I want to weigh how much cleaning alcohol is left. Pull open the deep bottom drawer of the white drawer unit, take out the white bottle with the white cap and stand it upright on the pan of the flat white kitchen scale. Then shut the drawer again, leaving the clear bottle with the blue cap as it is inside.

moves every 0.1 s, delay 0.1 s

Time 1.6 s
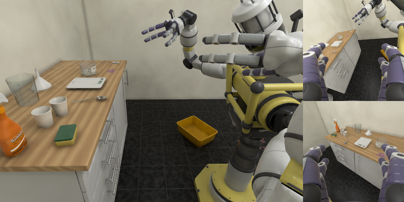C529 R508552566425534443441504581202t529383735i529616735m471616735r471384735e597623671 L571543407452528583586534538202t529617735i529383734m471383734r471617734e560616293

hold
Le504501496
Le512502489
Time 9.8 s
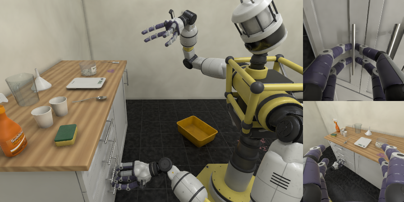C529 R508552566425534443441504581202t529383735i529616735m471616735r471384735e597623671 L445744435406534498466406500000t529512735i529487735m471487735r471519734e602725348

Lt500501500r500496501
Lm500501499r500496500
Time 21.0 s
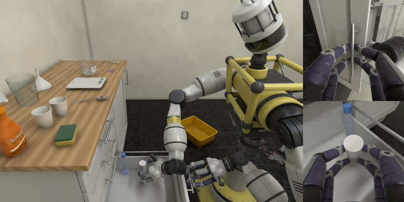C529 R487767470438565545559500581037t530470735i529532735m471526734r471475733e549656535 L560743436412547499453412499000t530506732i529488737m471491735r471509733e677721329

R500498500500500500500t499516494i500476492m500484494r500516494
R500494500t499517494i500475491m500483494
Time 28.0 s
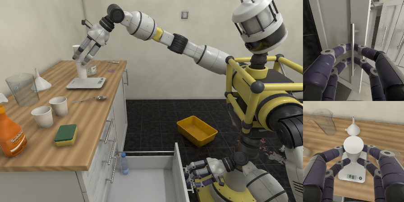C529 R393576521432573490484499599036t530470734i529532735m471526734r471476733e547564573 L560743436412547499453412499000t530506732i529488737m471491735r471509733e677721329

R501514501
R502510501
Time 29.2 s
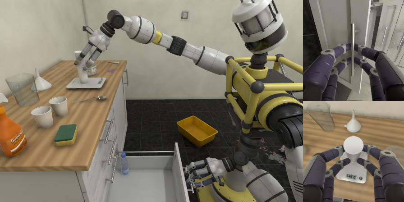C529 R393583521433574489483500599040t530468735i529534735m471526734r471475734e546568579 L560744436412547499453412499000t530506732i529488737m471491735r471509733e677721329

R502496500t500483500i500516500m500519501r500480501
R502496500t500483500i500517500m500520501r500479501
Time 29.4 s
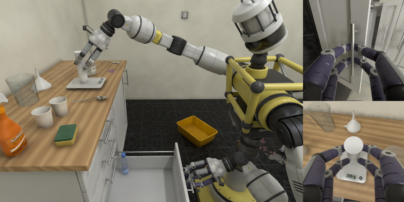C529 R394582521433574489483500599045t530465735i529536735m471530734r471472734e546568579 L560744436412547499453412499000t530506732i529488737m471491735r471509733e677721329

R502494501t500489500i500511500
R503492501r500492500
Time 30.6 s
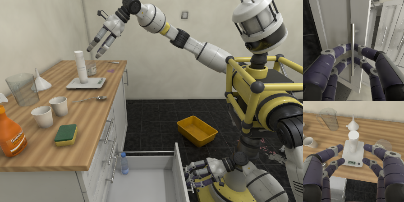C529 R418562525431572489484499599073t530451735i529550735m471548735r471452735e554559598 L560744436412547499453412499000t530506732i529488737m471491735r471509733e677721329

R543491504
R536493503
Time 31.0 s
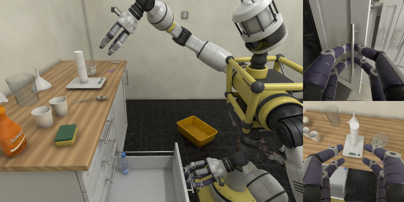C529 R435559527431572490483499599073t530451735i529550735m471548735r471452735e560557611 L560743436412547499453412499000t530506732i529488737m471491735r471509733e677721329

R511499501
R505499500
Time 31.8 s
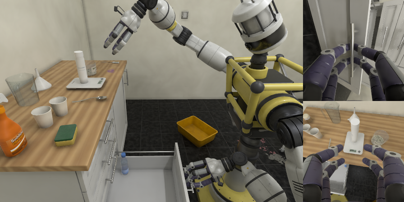C529 R440558527434574489483499598073t530451735i529550735m471548735r471452735e561556613 L558744436412547499453412499000t530506732i529488737m471490735r471509732e677721329

L463500500500499502500
L455499499e468511507
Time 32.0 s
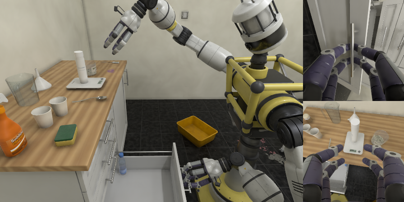C529 R440558527434574489483499598073t530451735i529550735m471548735r471452735e561556613 L552744436411546499454411499000t530506732i529488737m471490735r471509732e674722330

L450499499500500502500e463511505
L446499498500500502500e462509505
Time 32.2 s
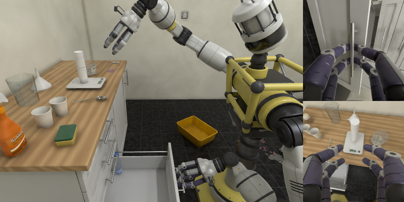C529 R440558527434574489483499599073t530451735i529550735m471548735r471452735e561556613 L542744436411545498455411499000t530506732i529488737m471490735r471508732e668724331

L445499499500500502500
R500500500 L445499499500500502500
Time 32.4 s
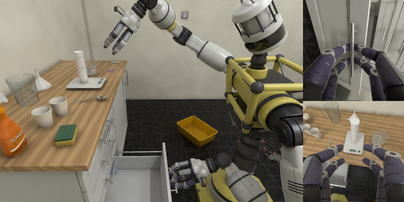C529 R440558527434574489483499599073t530451735i529550735m471548735r471452735e561556613 L531744436410544498456410499000t530506732i529488737m471490735r471508732e660727333

L447499498500500502500
L446499498500500502500
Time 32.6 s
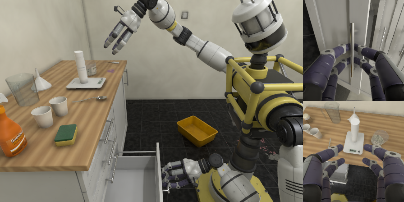C529 R440558527434574489483499599073t530451735i529550735m471548735r471452735e561556613 L519744436409542498458409500000t530506732i529488737m471490735r471509732e652728334

L445499498500500502500
L445499499500500503500
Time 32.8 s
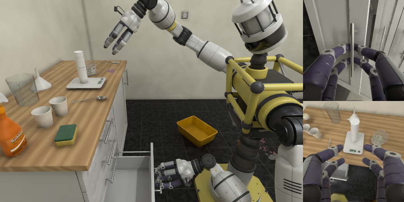C529 R440558527434574489483499599073t530451735i529550735m471548735r471452735e561556613 L505744436409541498459409500000t529506732i529488737m471490735r471509732e640729337

L446499499
L446500498501500502500
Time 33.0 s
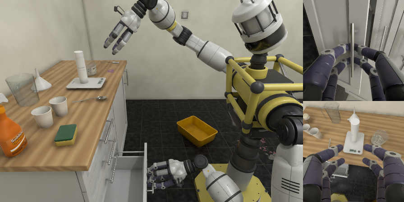C529 R440558527434574489483499599073t530451735i529550735m471548735r471452735e561556613 L496744436408539498461408500000t530506732i529488737m471490735r471509732e637729338

L447500498501500502500
L447500498500501502500
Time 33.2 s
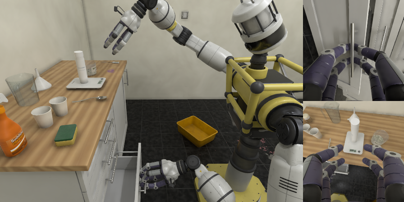C529 R440558527434574489483499599073t530451735i529550735m471548735r471452735e561556613 L485744435408538498462408499000t529506732i529488737m471490735r471509732e629729340

L447500499500501502500
L447499499
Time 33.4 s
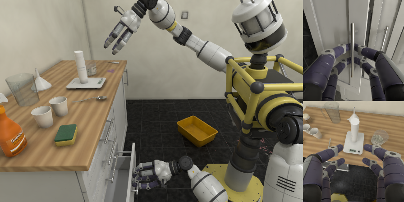C529 R440558527434574489483499599073t530451735i529550735m471548735r471452735e561556613 L473744435407537498463407500000t529506732i529488737m471490735r471509732e622728341

L451499499500500501500
L458499498500500501500
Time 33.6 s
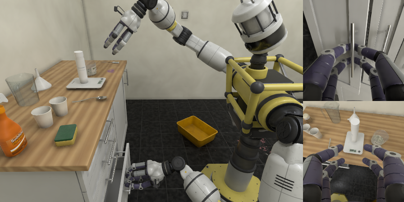C529 R440558527434574489483499599073t530451735i529550735m471548735r471452735e561556613 L459744435407535498465406500000t529506732i529488737m471490735r471509732e611727345

L468500499
L475500499
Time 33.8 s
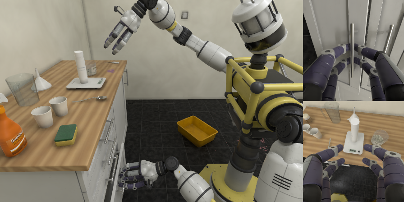C529 R440558527434574489483499599073t530451735i529550735m471548735r471452735e561556613 L452744435406535498465406499000t529506732i529488737m471490735r471509732e606726347

L481500500500501501500
L485500499
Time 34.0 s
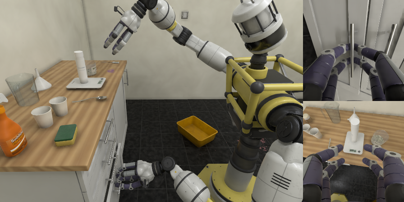C529 R440558527434574489483499599073t530451735i529550735m471548735r471452735e561556613 L449744435406535498465406500000t529506732i529488737m471490735r471509732e604726347

L487500500
L488500500
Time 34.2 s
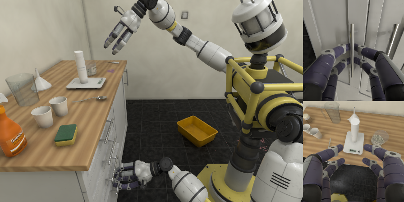C529 R440558527434574489483499599073t530451735i529550735m471548735r471452735e561556613 L446744435406534498466406500000t529506732i529488737m471490735r471509733e602725348

L491500500
R500500500 L495501499i500545473m500542475
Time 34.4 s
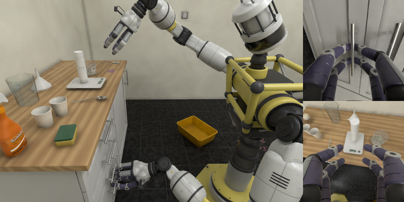C529 R440558527434574489483499599073t530451735i529550735m471548735r471452735e561556613 L442743435406534498466406500000t529506732i529488737m471491735r471509733e600724349

Li500544474m500541476
L499500500
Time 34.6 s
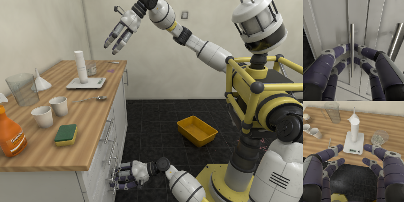C529 R440558527434574489483499599073t530451735i529550735m471548735r471452735e561556613 L442744435406534498466406500000t529506732i529488737m471491735r471509733e600724349

hold
hold
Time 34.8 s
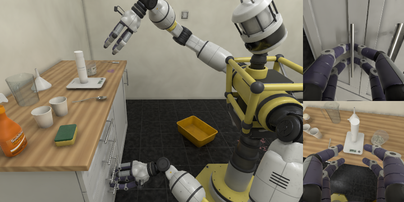C529 R440558527434574489483499598073t530451735i529550735m471548735r471452735e561556613 L442744435406534498466406500000t529506732i529488737m471490735r471509733e600724349

L501500500t500483490i500537477m500535479r500470483
Lt500505498i500510490m500508492r500495495
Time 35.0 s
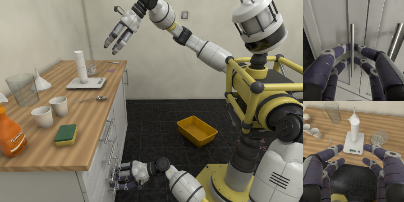C529 R440558527434574489483499598073t530451735i529550735m471548735r471452735e561556613 L442744435406534498466406500000t529506732i529488737m471490735r471509733e600724349

L502500500t500529502i500478497m500476498r500526501
L503500500t500538504i500470499m500470500r500533502
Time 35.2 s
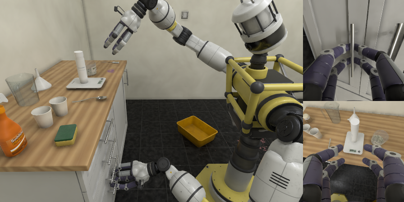C529 R440558527434574489483499599073t530451735i529550735m471548735r471452735e561556613 L442744435406534498466406500000t529514731i529488732m471488732r471512731e600724348

L504499500i500466503m500466503r500534504
L503497500t500527504r500522503
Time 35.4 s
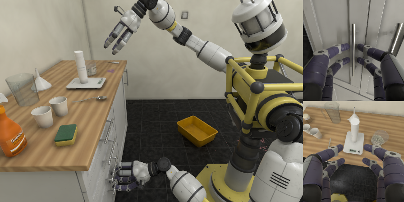C529 R440558527434574489483499598073t530451735i529550735m471548735r471452735e561557613 L444744435406534498466406500044t529532732i529463734m471464734r471534733e601725348

L502496499t500522503r500516502
R500500500 L502496499t500519503m500497500r500514502
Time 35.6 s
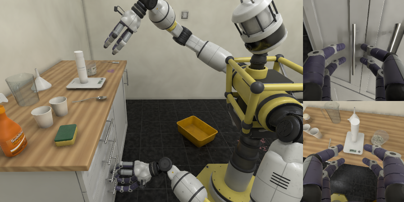C529 R440558527434574489483499598073t530451735i529550735m471548735r471452735e561557613 L445744435406534498466406500059t529541733i529456735m471456735r471540734e602725348

L504495500r500511501e504502501
L506495500
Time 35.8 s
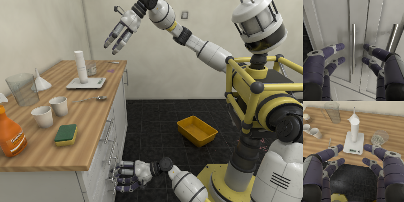C529 R440558527434574489483499599073t530451735i529550735m471548735r471452735e561557613 L446743435406534498466406500068t529548734i529455735m471455735r471548735e602725347

L509496500t500497500i500505499m500505499r500494499
L512495500t500482497i500517496m500517496r500479496
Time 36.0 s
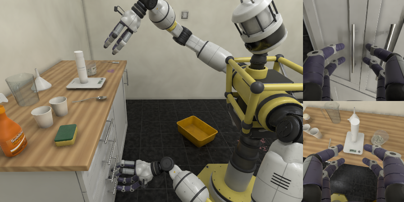C529 R440558527434574489483499598073t530451735i529550735m471548735r471452735e561557613 L448742434406534498466406500075t529555736i529455735m471455735r471551735e604725348

L519493501t500471493i500531490m500531490r500464490
L524492501t500472492i500532489m500533489r500463488
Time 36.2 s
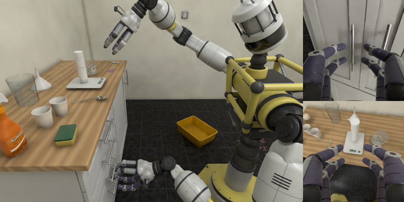C529 R440558527434574489483499598073t530451735i529550735m471548735r471452735e561557613 L451741435406534499466406500053t529543734i529465732m471464733r471539733e605726346

L531488501t500508502i500484504m500484504r500514503
L536484501m500472508r500527508
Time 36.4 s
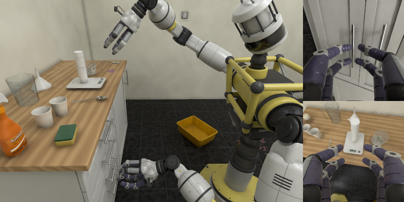C529 R440558527433574489483499598073t530451735i529550735m471548735r471452735e561557613 L457739435406534499466406500013t529524728i529485725m471486725r471515725e608726345

L539483500
L534485500
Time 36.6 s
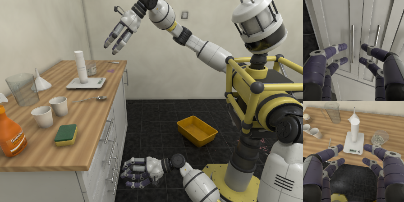C529 R440558527433574489483499598073t530451735i529550735m471548735r471452735e561557613 L465735435406534499466406500057t529543734i529460734m471460734r471540734e612726343

L526489501
L515493501
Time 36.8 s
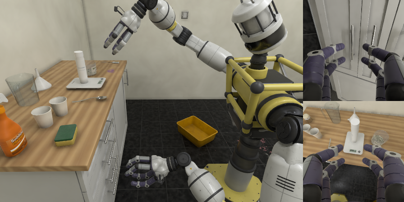C529 R440558527433574489483499598073t530451735i529550735m471548735r471452735e561557613 L473731435406534499466406500065t529545734i529455735m471455734r471545735e616727341

L506498500
hold
